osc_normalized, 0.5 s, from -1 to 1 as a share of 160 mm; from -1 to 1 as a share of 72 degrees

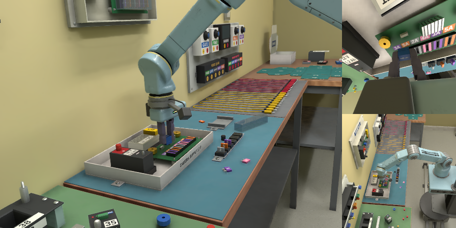R 629 179 56, 0 0 -100, -20 -98 0, 21. Base. Camera 230 855 342, 47 -84 -27, -88 -47 -6

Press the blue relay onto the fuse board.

[0.124, -0.060, -0.054, 0.000, -0.002, 0.140, 1.00, 0.000, 0.000, 0.000]
